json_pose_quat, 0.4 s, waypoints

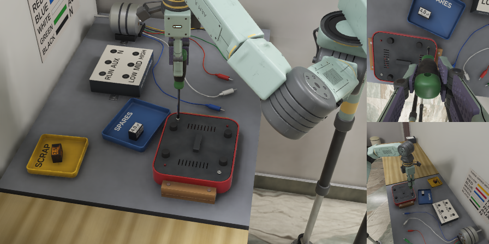R 594 -16 223, 0 0 -100, -12 -99 0, 31. Base. Camera 659 885 886, -6 -73 -68, -100 8 0
{"arm": {"position": [0.594, -0.016, 0.223], "rotation": [0.000, 0.998, -0.059, 0.000], "gripper": 0.031}, "base": [0.000, 0.000, 0.000]}

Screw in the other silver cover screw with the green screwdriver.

{"arm": {"position": [0.597, -0.014, 0.220], "rotation": [0.002, 0.871, -0.491, 0.001], "gripper": 0.001}}
